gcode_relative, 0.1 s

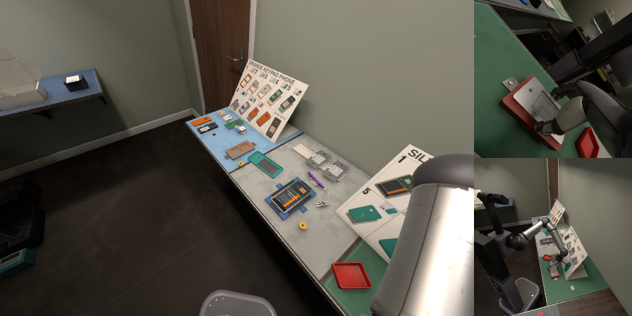R 152 -429 32, 0 0 -100, -67 74 0, 54, tips 13 6 105, 20 72 105, 5 73 106, -8 36 47. Base. Camera 129 10 587, 67 11 -73, 15 -99 0

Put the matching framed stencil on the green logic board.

G91 G1 X0.0 Y0.0 Z0.0 A0.0 B0.0 C0.0 S56.2
M100 (thumb) -0.4 -1.4 0.0
M100 (index) 0.1 2.2 0.0
M100 (middle) 0.0 2.1 0.1
